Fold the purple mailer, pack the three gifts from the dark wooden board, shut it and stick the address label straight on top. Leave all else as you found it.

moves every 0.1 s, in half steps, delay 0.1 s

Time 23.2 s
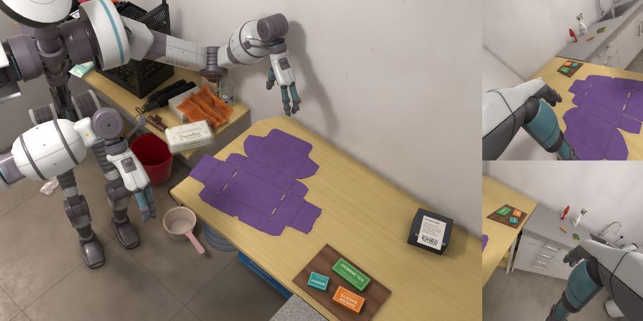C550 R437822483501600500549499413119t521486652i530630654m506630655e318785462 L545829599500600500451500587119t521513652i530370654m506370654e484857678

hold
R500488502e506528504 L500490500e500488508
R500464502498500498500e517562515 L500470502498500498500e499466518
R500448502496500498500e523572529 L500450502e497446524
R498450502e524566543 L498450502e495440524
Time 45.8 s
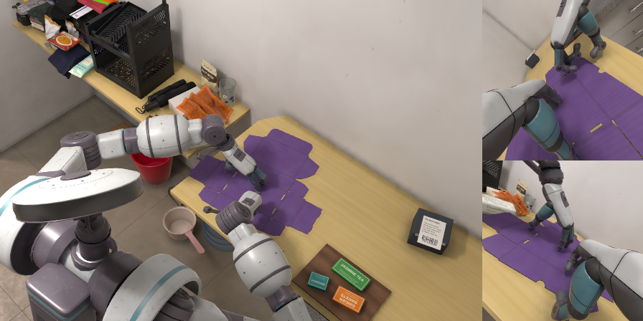C550 R521887512509598515549483585029t524524634i524593635m508554593e559856380 L514888554508598519413498549114t521510653i529375655m506375654e380836538

R502514500 L500526500
R502510502 L502528500
R502506504 L502532500i502499500e506500502
R504504504 L504532500504498508500
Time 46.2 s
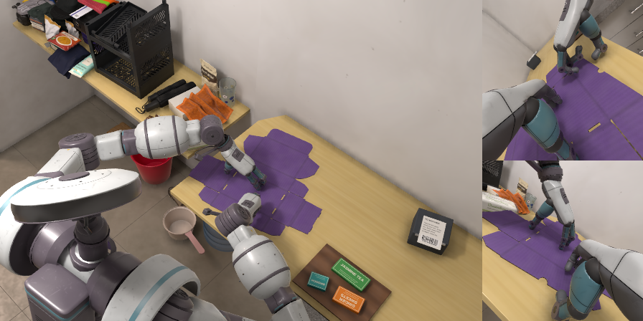C550 R520889511509598515549483585029t524524634i524593635m508554593e558856379 L514889554511598518413501549114t521510653i528375655m506375654e379838537

Li503499500
hold
L504530502
Li504498499
Lt502499500
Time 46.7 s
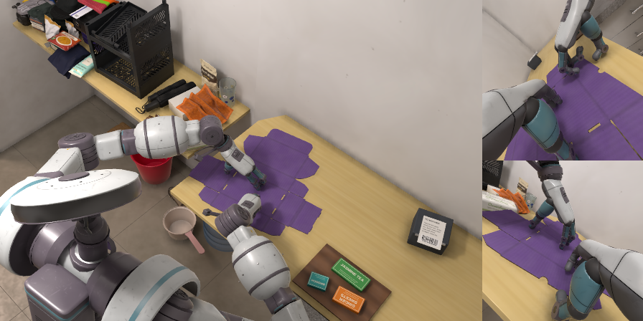C550 R520890511509598515549483585029t524524634i524593635m508554593e558857379 L514889554511598517413502549114t520510653i529376655m506375654e379837537

R506498506 Lt502499501
R508498508
R508498508
Lt501498501i504499500
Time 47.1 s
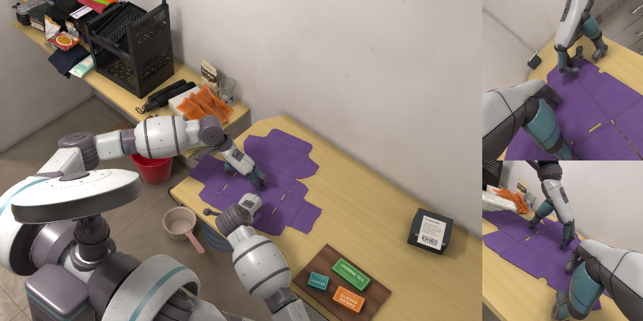C550 R521890511509598515549483585029t524524634i524593635m508554593e558857380 L514889554511598518413501549115t521510653i529375654m506375654e379837537

hold
hold
R504508504 L504532498
R502516504 L504534498
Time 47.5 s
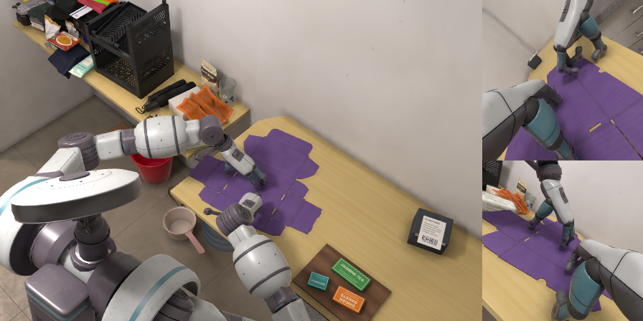C550 R521890512509598515549483585029t524524634i524593635m508554593e558857380 L514889554511598518413502548114t522509653i530375654m506375654e379837537

R502518502
R504512504
R506508504
R504508504
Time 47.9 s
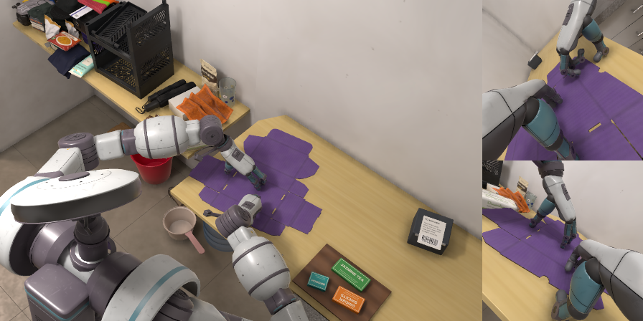C550 R521892512509598515549483585029t524524634i524593635m508554593e558858379 L514889554512598518412502548114t521509653i530375654m506375654e379837537

hold
hold
Rt501499501
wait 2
R508506508t501498501
R511504514
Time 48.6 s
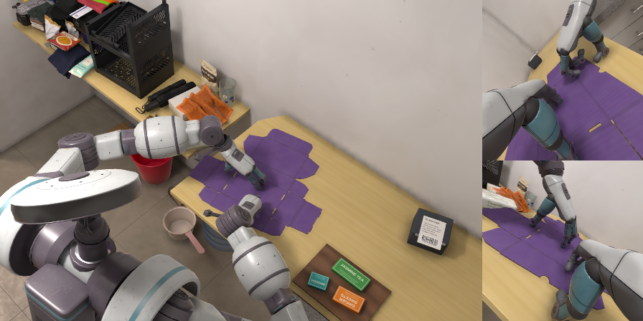C550 R521892512509599515549483585029t524524633i524593635m508554593e557858379 L514889554512598518412502548114t521509653i530375654m506375654e379837537

R511504516 Li503500501
R511504516
R511506514 Li503501501
R511506512
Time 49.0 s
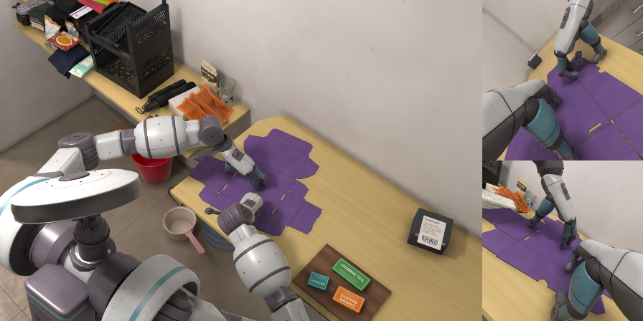C550 R522892514509599515549483586032t524522634i524593635m508554593e557858381 L514889554511598518412501548114t521509653i530375655m506375654e379837537

Rt500502500 Lt501498501i502499500m500501500
R508508510502500500500 Lt501491502i500503501m500503500
R508508510t500503499 Lt501484504i500507502m500506501
Rt500504499 Lt501481504i500510503m500506501
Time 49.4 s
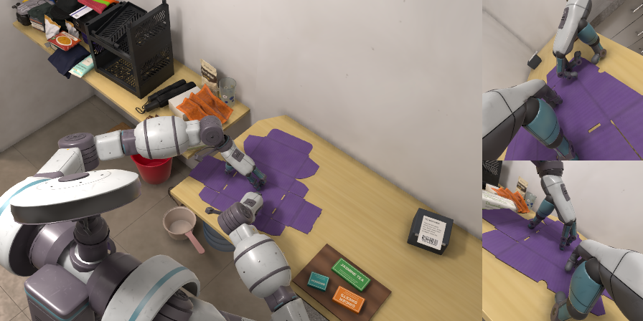C550 R522892514508599515549483586032t524521635i524593635m508554593e557857381 L514889554511598518412501548112t520508653i529375655m506376654e379837537

Lt501484503i501509502
Rt500504498 Lt502491502i502506502m500501500
R506506508t501504498 Lt502496501i502504501m500498500
R506506506 Lt502499500i502503501
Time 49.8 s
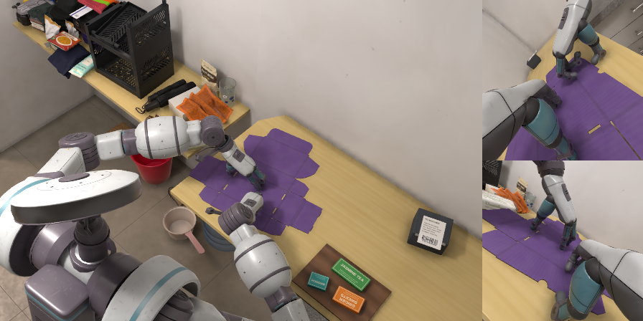C550 R522892514508598515549483586031t524522634i524593635m508554593e557857381 L514889554510598519412500548102t519501655i527376655m506381655e379837537

R506502508506500498500t501504498 Lt502501500i502502501m500497500
R506500508512500493500 Lt502502499i502501500m500497499
R504496506519500489500e497506478 Lt502503499i503500500
R502492504525502485500 Lt502503500i503499500
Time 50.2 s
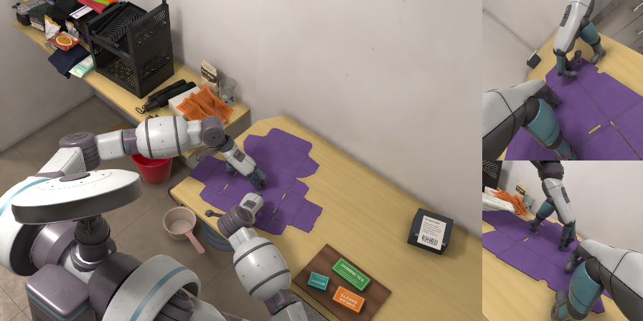C550 R522891514511597520548477585030t524523634i524593635m508554593e557858379 L515889554510598519412500548105t519503654i527377655m506378655e379837537

R502490504531502482500t500503498 Lt503503500m500498500
R502490504533500480500
R500488504535500480500 Li504499500
R502490504533500482500t501503498e478518463 Lt502499500i503502500m500501500
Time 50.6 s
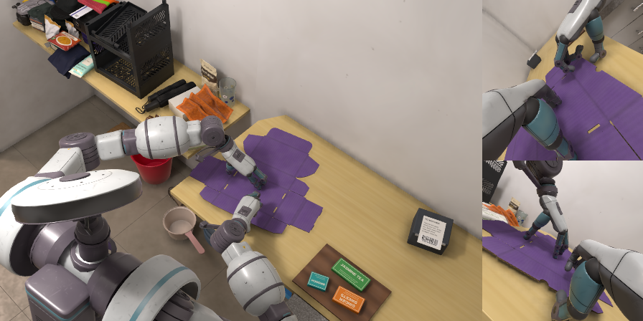C550 R522888514523589540544454577030t524524634i524593635m508554593e555861371 L515889554511598519412500548109t519505654i526375655m506376654e379837537

R502492506521500489500e489508479 Lt502494501i503505501m500502500
R506492510510500494500 Lt503489502i503507502m500504500
R504488510t500499501 Lt503491502i503505501m500503500
R504484510t500497501 Lt502494502i503502501m500501501
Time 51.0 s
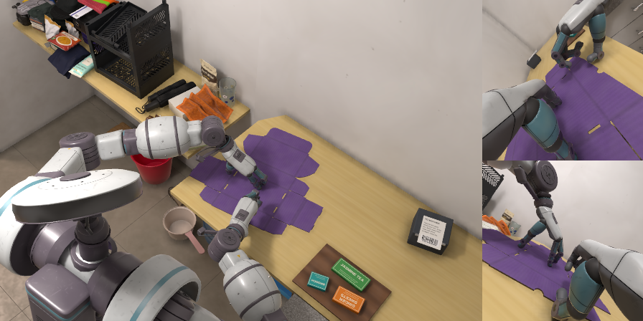C550 R523885515529581551540441570027t525527632i524593635m508554593e552863366 L515889554510598519412500548108t519506654i526377655m506378654e379837537

R506482510t500497502 Lt502497501i503501500m500499500
R509484512t500498501 Lt502498500i503500500
R509486514496500502500 Lt502500500m500498500
R511486517492500504500 Li503499500
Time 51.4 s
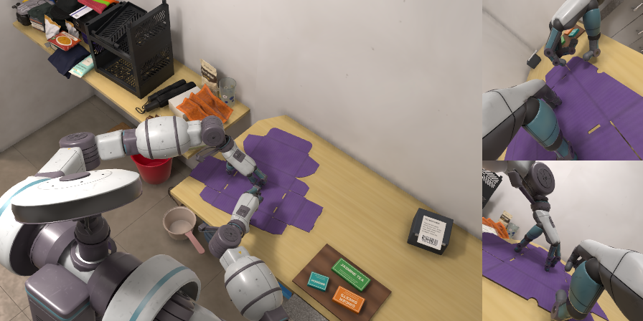C550 R524880516529581551540441570030t524524633i524593635m508554593e553862368 L515889554510598519412500548108t519506654i526377655m505378654e379837537

R513488519488500509500 Lt503500500
R511490517484500511500
R502490506479500513500e522478533 Lt502501500i504498500m500498500
R496494490473500515500e524474531
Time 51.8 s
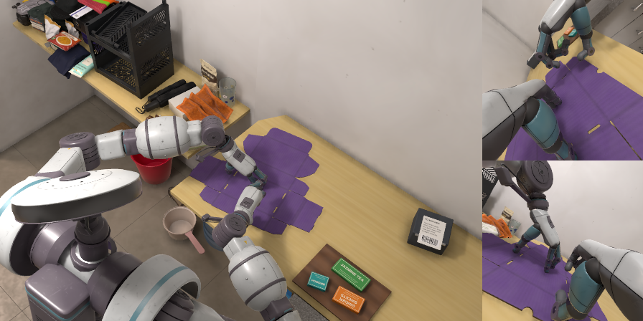C550 R525878519524587543543450575030t524523634i524593635m508554593e556860373 L515889554510598519412500548109t519506653i526377655m505377655e379837537

R489514479469500518500 Lt502502500
R489536475469500518500
R499548478473500515500
R513544483479500513500 Lt502500500i503501500
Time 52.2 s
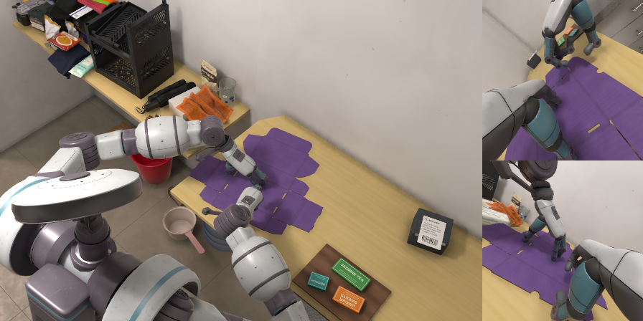C550 R522882513514596524548472583030t524523634i524593635m508554593e559856378 L515889554510598519412500548110t519506654i526375655m505375655e379837537

R514528493486500509500 Lt503498501i503502501m500501500
R508512500
Lt503499501
Lt502498500
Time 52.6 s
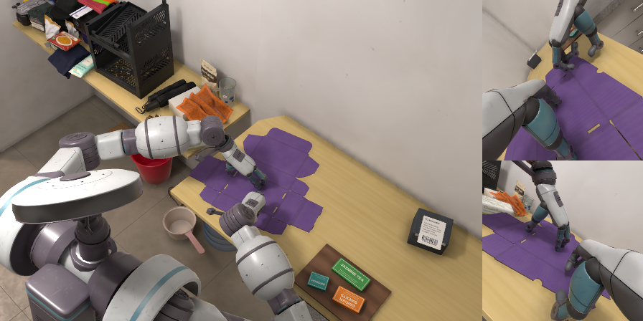C550 R523887511509598517549481585030t524523634i524593635m508554593e559856378 L515889554511598519412500548109t519505654i526375655m505376654e379837537

Lt502494501i503505501m500502500
Lt502489502i503508502m500504500
R502504504 Lt502489502i503509502
R502508502 Lt502493502i503507502m500502500
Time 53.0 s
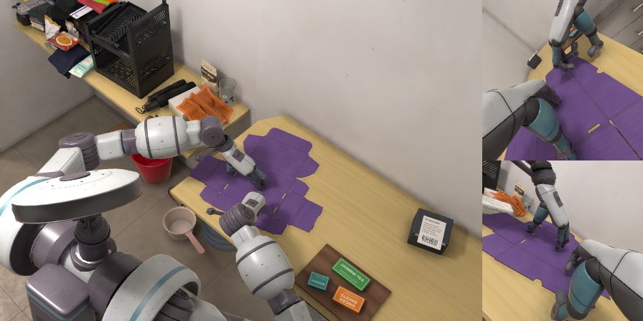C550 R523886511509598517549481585030t524523634i524593635m508554593e559856378 L515889554511598518412501548107t519504654i526374654m505379654e379837537

R502508502 Lt503496501i503505501m500499500
Lt503496501
Lt503489502i503510502m500501500
Lt503491502i503509502m500501500
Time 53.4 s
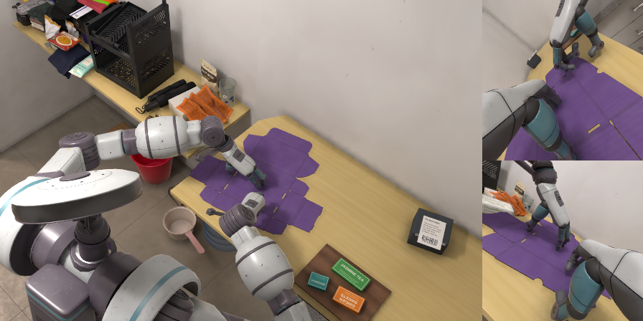C550 R523887511509598517549481585030t524523634i524593635m508554593e559856377 L515889554510598519412500548108t519505654i526374654m505379654e379837537

R502508504 Lt503496501i503506502m500499500
R498520510498498500500 Lt503498501i503504502m500497501
R497528512496496500500 Lt503500500m500497500
R498526510e498502506 Lt503501500i503503501
R500520508e500500502 Lm500498500
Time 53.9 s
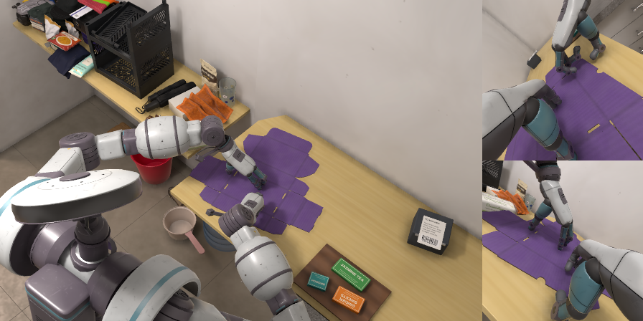C550 R522890512509598516548482586030t524523634i524593635m508554593e558857378 L515889554510598519412500548108t519505654i526375655m505378655e379837537

R502516504 Li503501500
R502512504 Lt502501500
hold
Lt503502500
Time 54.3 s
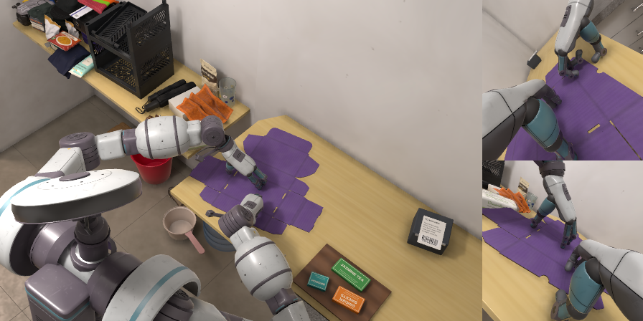C550 R522892512509598515547482586030t524524633i524593635m508554593e558857379 L515889554511598519412500548110t519506654i526375654m505376655e379837537

Lt503502500i504501501
hold
Rt500499501
R506508510 Lt503499500i504503501
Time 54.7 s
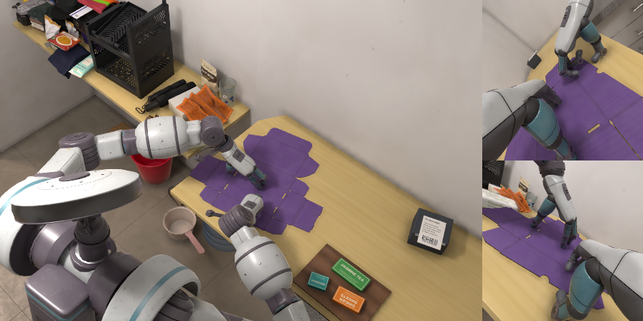C550 R522892512509598515547483586029t524524633i524593635m508554593e558857379 L515889554511598519412500548110t519506654i526375655m505376655e379837537

R509506514 Lt503495501i504505501m500502500
R511506516t500499502 Lt503493502i503507502m500503500
R511506516 Lt503495501i503506501m500502500
R511508514 Lt503497501i504504501m501500500
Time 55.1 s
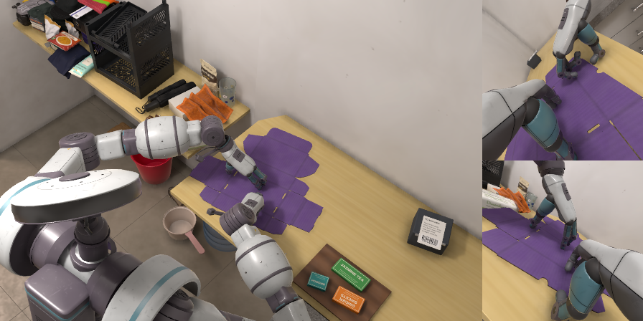C550 R523892514508599515547483586030t524523634i524593635m508554593e558857380 L515889554511598519412500548109t519505654i526374654m505378655e379837537

R509508512 Lt503500500m500499500
R509510512t500501500 Lt503501500i504503501m500498500
Rt500502500 Lt503501500
Rt500503499 Lt503501500i504502501
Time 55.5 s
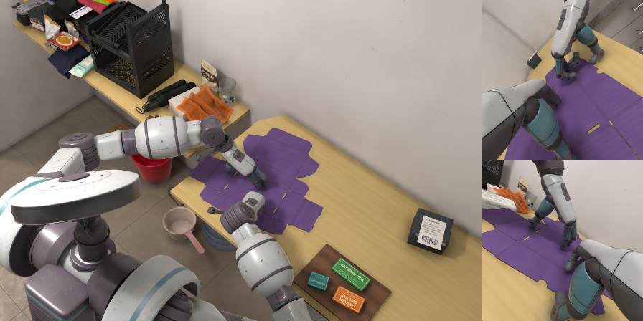C550 R523892515508599515548483586032t524521635i524593635m508554593e558857381 L515889554511598519412500548110t518506654i526374654m506377655e379837537

hold
R508510510502500500500 Lt503502500
R506510508t500504499
R506508508t500504498 Lm500499500
R506506508508500496500
R506502508514500491500t501504498
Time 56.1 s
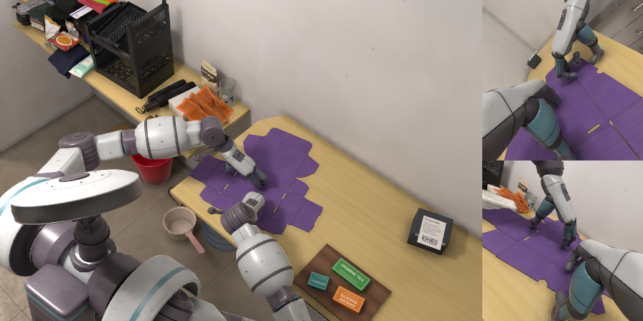C550 R523892514508599515547483586031t524522634i524593635m508554593e558857380 L515889554511598519412501548111t519506654i526374654m506376655e379837537

R506498506521500487500 Lt503501500
R504494504529500485500 Lt503500500
R504492504533500482500e486516457
R502490504535502480500t501504498e482518457
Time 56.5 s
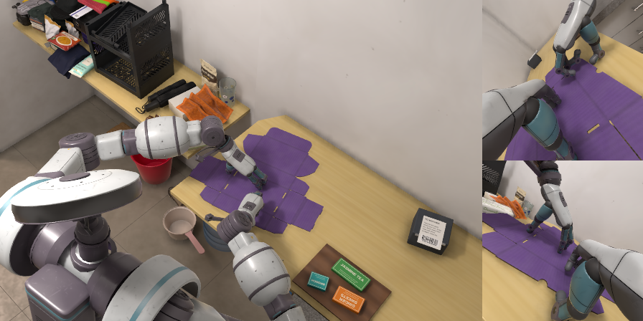C550 R523890514515595528545468583030t524523634i524593635m508554593e556859374 L515889554511598519412501548112t519507654i526374654m505375655e379837537

R502490504535502480500e476522457 Lt503500500
R502492506531500482500e476524463
R504494508519500489500
R507492512510500496500
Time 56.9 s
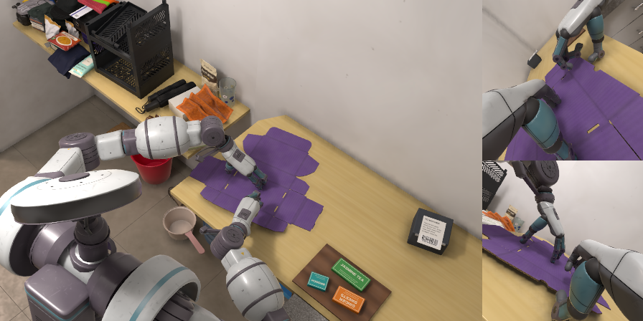C550 R523886514526584548540445573030t524524634i524593635m508554593e553862366 L515889554511598519412500548113t519508653i526373654m505375655e379837537

R509488514t501500499 L498532500
R506484510t500498501
R506482510t499497501 Lt502500500
R507484512
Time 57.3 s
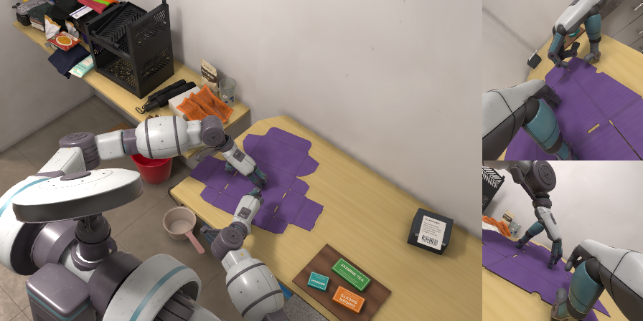C550 R524883516528581552539441571027t525526632i524593635m508554593e553863366 L515889554511598519412500548113t519508653i526373654m505375654e379837537

R509484516496500502500
R511486517490500504500
R511488519486500507500
R509492516483500511500e520478533
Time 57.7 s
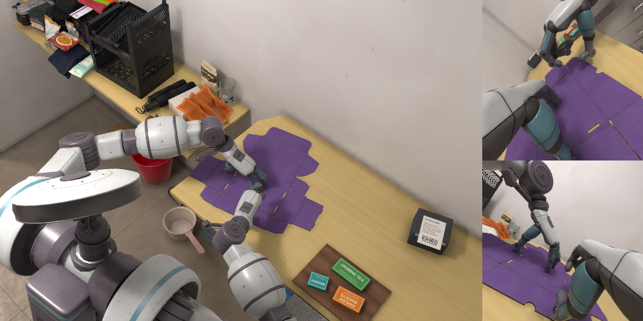C550 R526879518527583549540444572030t524524633i524593635m508554593e554861370 L515889554511598519412500548113t519508653i526373654m505375654e379837537

R502492500477500513500e524474531 Li504502501
R495496486473500515500e521474527
R487520477471500517500e513486517
R489538475471500515500e509490512
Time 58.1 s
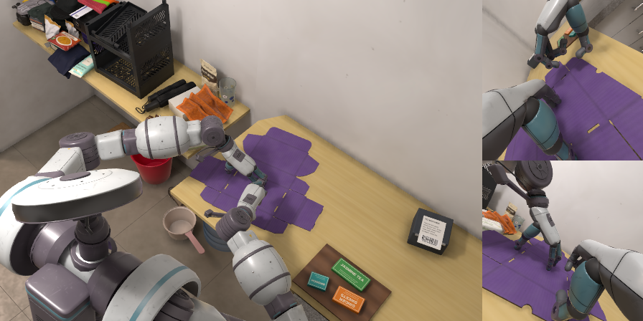C550 R525878518520591536544459580030t524524633i524593635m508554593e558857376 L515889554511598519412500548113t519508653i526373654m505375654e379837537

R503548478473500513500
R513540485479500511500
R512524495488500509500
R506510502
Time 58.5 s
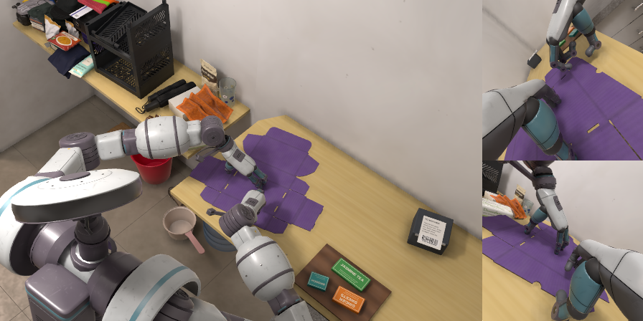C550 R524886512511598519547479586030t524524633i524593635m508554593e560855377 L515889554511598519412500548113t519508653i526373654m505375654e379837537

hold
hold
R498516506498498500500
R492528510496498500500
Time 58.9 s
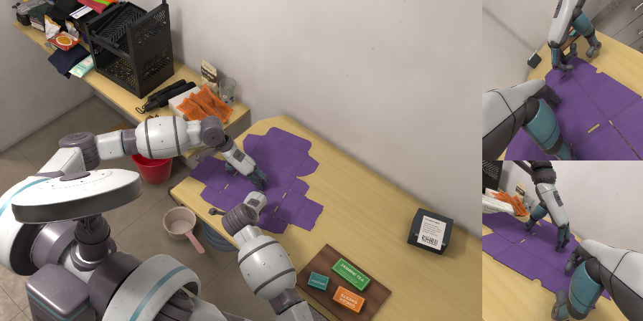C550 R525887512509598517547481586030t524524633i524593635m508554593e560855377 L515889554511598519412500548113t519508653i526373654m505375654e379837537

R492530510
R496522508
R500516504
R502514502
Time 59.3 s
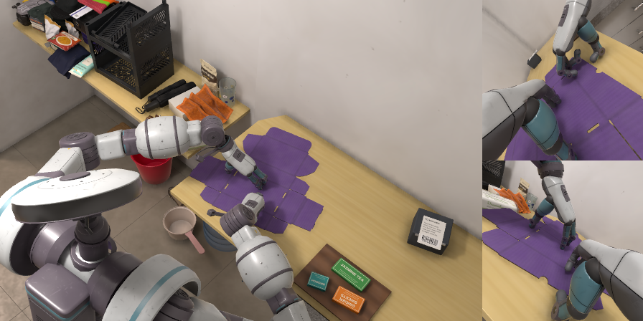C550 R523892513509598516547482587030t524524633i524593635m508554593e558857379 L515889554511598519412500548113t519508653i526373654m505375654e379837537

R502510502
Rt500500501
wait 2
R506506508t501499501
R509506514
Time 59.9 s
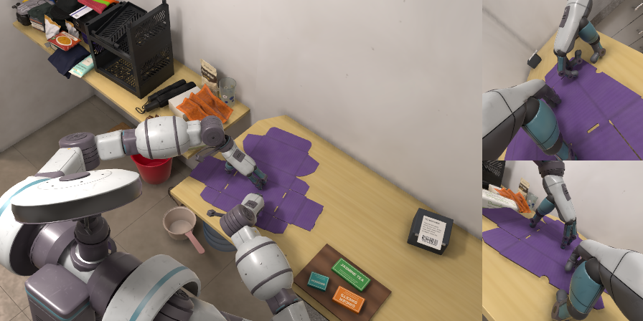C550 R523892513509598515547482587029t524524633i524593635m508554593e558857379 L515889554511598519412500548113t519508653i526373654m505375654e379837537

R511506516
R509506514
R509506512500500500500t500499501
R509508514
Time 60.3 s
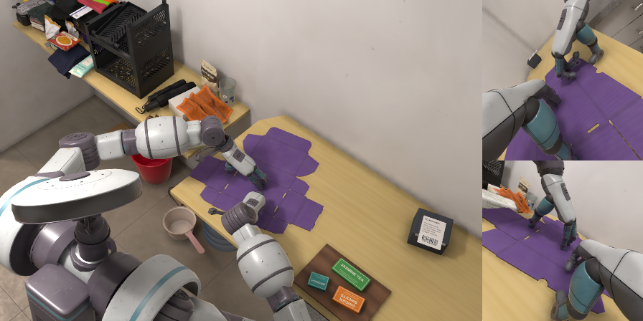C550 R524892515508598515547483587031t524523634i524593635m508554593e558857380 L515889554511598519412500548114t519508653i526373654m505375654e379837537

hold
Rt500502500
hold
Rt500503499
Rt500504499
R506508508
hold
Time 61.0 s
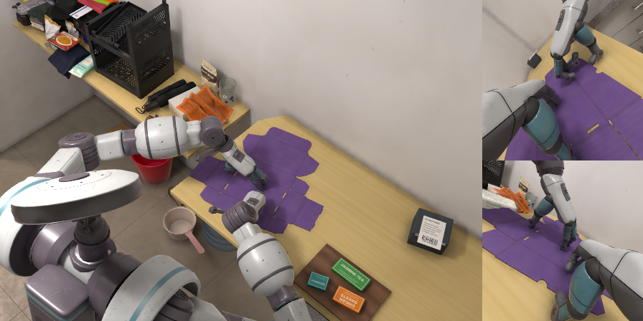C550 R524892515508599515546483587032t524521634i524593635m508554593e558857381 L515889554511598519412500548113t518508653i526373654m505375654e379837537

R506504508506500498500t500504498
R506502508512500493500e501502484
R506498506521500489500t501505498e497506472
R504494506527500485500
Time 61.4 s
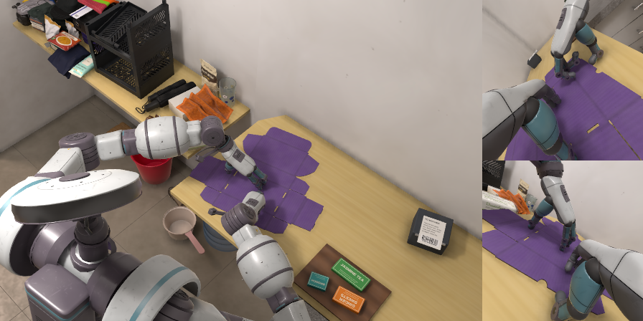C550 R524891515510598518546479586031t524522635i524593635m508554593e558857379 L515889554511598519412500548114t518508653i526373654m505375654e379837537

R504492504533500482500
R502490504535500482500t500505497
R502490504535500482500 L498532498
R502490506535500482500e476522461
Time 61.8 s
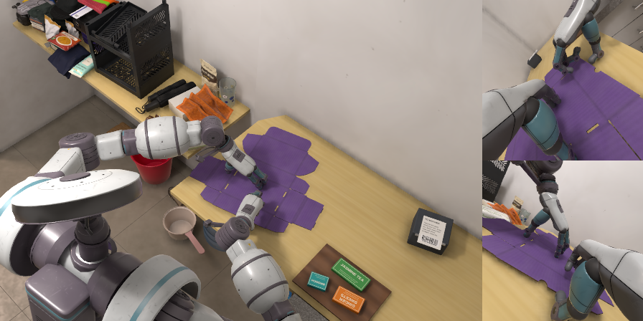C550 R524888515520590538542457580031t524523634i524593635m508554593e555860370 L515889554511598519412500547114t518508653i526372654m505375654e379837537

R504492508523500487500t501504498
R507492512
R509490514t501500500
R506484510t500497501
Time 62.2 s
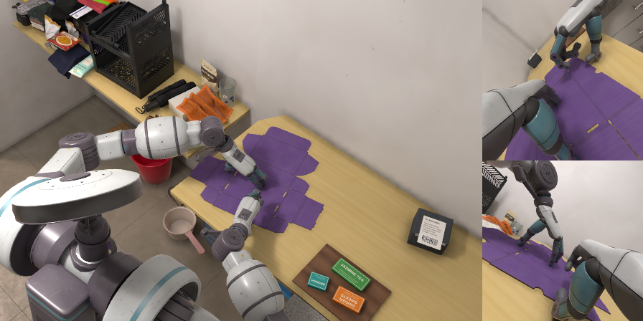C550 R524885516527581551538442572026t524527632i524593635m508554593e553863366 L515889554511598519412500547115t519509653i526372654m505375654e379837537

R506482508t500497502
R506482510
R509484516498500502500
R509486518492500504500
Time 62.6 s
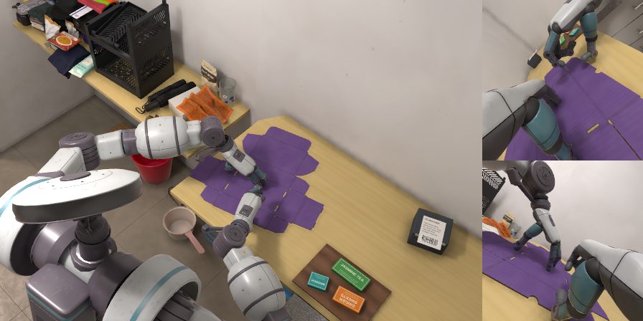C550 R525881517528581552538441572029t525525633i524593635m508554593e554862367 L515889554511598519412500548115t519509653i526372654m505375654e379837537

R511490519488500507500
R511490517484500509500
R504490504479500513500e522476535
R496492490473500515500e524472531
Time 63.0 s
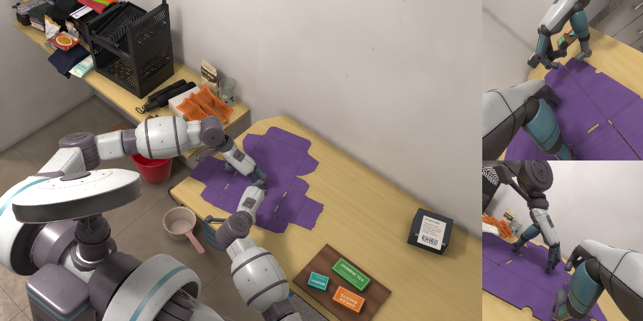C550 R527878520524586545540448576029t525524634i524593635m508554593e556860373 L515889554511598519412500547115t519509653i526372654m505375654e379837537

R489514477469500516500e517480523
R487536473469500516500e509488514
R499548476473500515500e506492506
R513542485479500513500e508490502
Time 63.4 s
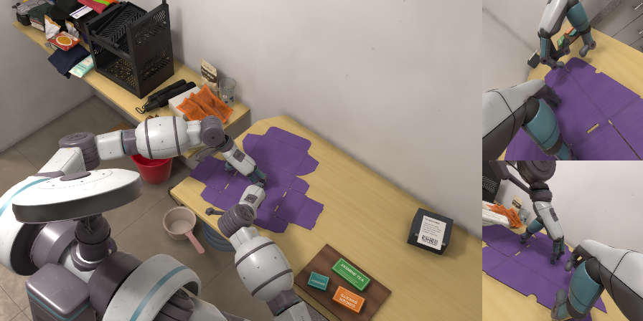C550 R524881515515595527545469584029t525524634i524593635m508554593e559856377 L515889554511598519412500547115t519509653i526372654m505375654e379837537

R514528493486500509500
R508510500
hold
hold
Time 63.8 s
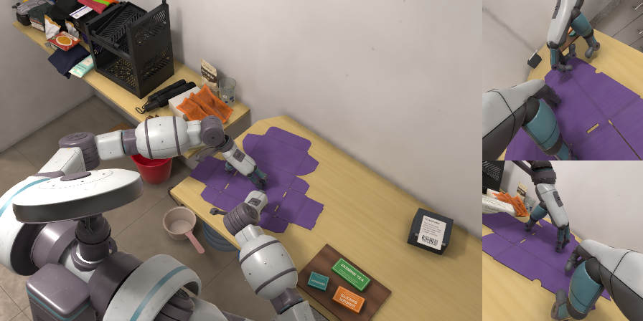C550 R526887512509598517546481587029t525524634i524593635m508554593e561854377 L515889554511598519412500547115t519509653i526372654m505375654e379837537

R500504502500496500500t499498502i499500502 L498526498
R500504504502492498500t497496506i499503506 L498520498
R500504504504490498500i499503506 L498514498
R498502500504490500500t497497504 L498510496
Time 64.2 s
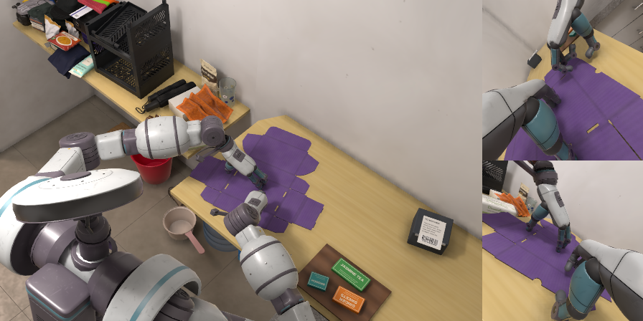C550 R525887513509598518544480588031t524523636i524594637m508554593e561854376 L515889554510598519412500548115t519509653i526372654m505375654e379837537

R494502490 L495510488502504508500
R485502483502496500500 L491510480502508506500
R479502475504496500500t501500500 L489512473502510506500
R476504469t502500500 L488512469500510506500t501501500
